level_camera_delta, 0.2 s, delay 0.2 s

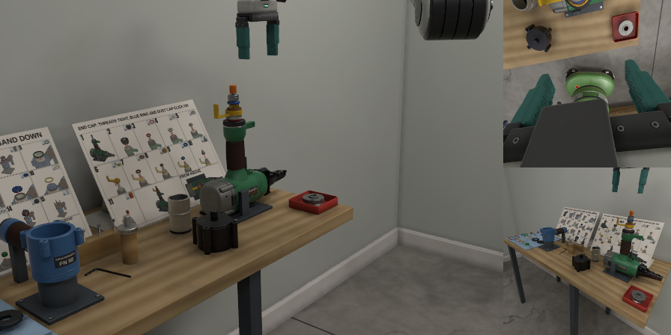R 13 128 1434, 0 100 0, 66 0 75, 94. Camera 555, -1 28 96, 100 3 0

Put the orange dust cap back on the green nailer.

done
